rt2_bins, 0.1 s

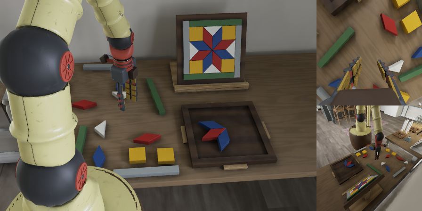R 535 -128 76, -1 -1 -100, -85 52 0, 53. Base. Camera -317 -177 870, 72 -6 -70, -8 -100 0

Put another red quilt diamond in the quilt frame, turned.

0 134 146 128 128 128 131 152 128 128 128
